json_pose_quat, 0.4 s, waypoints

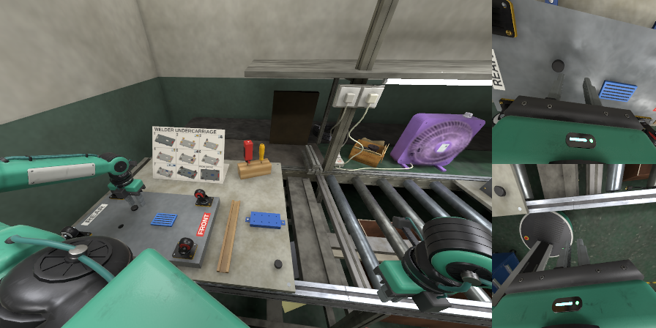R 382 -180 185, 0 0 -100, 51 -86 0, 13. L 276 673 95, 1 0 -100, 42 -91 0, 38. Base. Camera 113 32 642, 69 41 -59, 51 -86 0
{"right": {"position": [0.382, -0.180, 0.185], "rotation": [0.000, -0.965, -0.262, 0.000], "gripper": 0.013}, "left": {"position": [0.276, 0.673, 0.095], "rotation": [0.001, -0.976, -0.217, -0.004], "gripper": 0.038}, "base": [0.000, 0.000, 0.000]}

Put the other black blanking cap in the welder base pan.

{"left": {"position": [0.306, 0.524, 0.088], "gripper": 0.044}}
